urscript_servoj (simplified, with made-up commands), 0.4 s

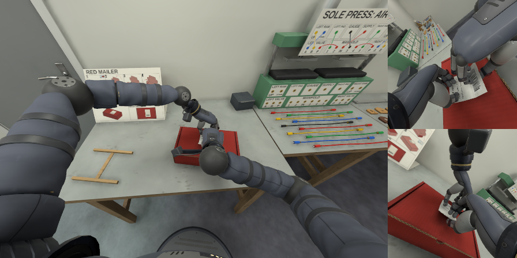R joints 45 16 -67 128 -5 -110 66, 469 -14 109, 34 -1 -94, 94 -2 34, 9, tips 15 37 124, 21 61 125, 4 61 125, -12 56 121, -28 60 109. L joints 98 24 -111 85 126 -41 -37, 539 -15 91, -6 -3 -100, -15 99 -2, 23, tips 15 -29 123, 21 -67 125, 4 -67 124, -12 -69 121, -27 -71 109. Torso joints 632. Base. Head 6 46. Camera 129 8 545, 69 7 -72, 10 -99 0
right: servoj([0.7940, 0.2801, -1.1610, 2.2308, -0.0895, -1.9152, 1.1544])
right: rq_move(230)
right: set_thumb([0.015, 0.037, 0.124])
right: set_index([0.021, 0.061, 0.125])
right: set_middle([0.004, 0.061, 0.125])
right: set_ring([-0.012, 0.056, 0.121])
right: set_little([-0.028, 0.060, 0.109])
left: servoj([1.7166, 0.4117, -1.9444, 1.4810, 2.1948, -0.7118, -0.6383])
left: rq_move(194)
left: set_thumb([0.015, -0.029, 0.123])
left: set_index([0.021, -0.067, 0.125])
left: set_middle([0.004, -0.067, 0.124])
left: set_ring([-0.012, -0.069, 0.121])
left: set_little([-0.027, -0.071, 0.109])
set_torso([0.632])
set_base([0.000, 0.000, 0.0000])
set_head([0.1001, 0.8009])

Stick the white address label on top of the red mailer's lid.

right: servoj([0.7880, 0.2687, -1.1539, 2.2451, -0.0770, -1.9430, 1.1525])
right: rq_move(173)
right: set_thumb([0.015, 0.024, 0.124])
right: set_index([0.021, 0.069, 0.125])
right: set_middle([0.004, 0.070, 0.125])
right: set_ring([-0.013, 0.070, 0.121])
right: set_little([-0.028, 0.072, 0.109])
left: servoj([1.7086, 0.4111, -1.9460, 1.4756, 2.1965, -0.7170, -0.6443])
left: rq_move(184)
left: set_thumb([0.015, -0.027, 0.124])
left: set_index([0.021, -0.068, 0.125])
left: set_middle([0.004, -0.068, 0.125])
set_base([0.000, 0.000, 0.0002])
